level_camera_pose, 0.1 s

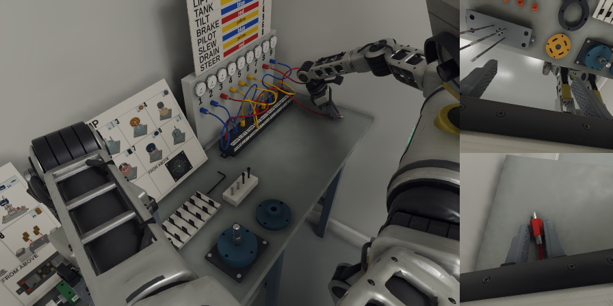R 381 716 1009, 59 79 -14, -23 0 -97, 22. L -167 418 233, 0 100 0, 57 0 82, 110. Base. Camera 735, -3 67 74, 100 4 0
R595679502559579486477500403022 L458604308500600500557500582110 B500500500

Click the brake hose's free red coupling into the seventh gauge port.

hold
